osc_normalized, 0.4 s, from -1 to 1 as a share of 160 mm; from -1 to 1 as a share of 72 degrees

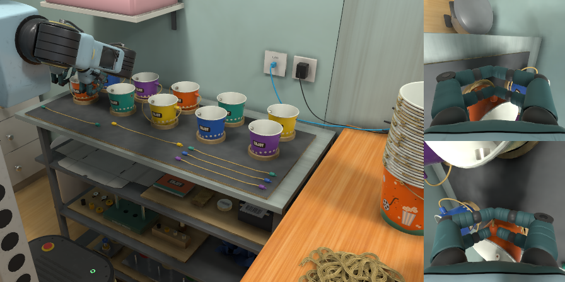R 510 120 69, 50 10 -86, -86 9 -49, 0, tips 19 -5 107, 19 6 107, -19 10 108, -19 -12 108. L 512 283 77, 52 12 -84, 85 -1 53, 0, tips 19 3 109, 19 -6 111, -19 -6 109, -19 6 109. Base. Camera -575 -1047 707, 75 44 -50, 51 -86 1

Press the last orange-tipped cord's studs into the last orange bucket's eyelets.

[0.000, -0.073, 0.023, -0.014, -0.011, -0.006, 0.68, 0.000, -0.104, 0.037, 0.000, 0.118, 0.055, 0.000, 0.120, 0.057, 0.000, -0.110, 0.059, -0.004, 0.047, 0.025, -0.014, -0.006, 0.004, 0.73, 0.000, 0.119, 0.037, 0.000, -0.137, 0.062, 0.000, -0.139, 0.060, 0.000, 0.141, 0.061, 0.000, 0.000, 0.000]
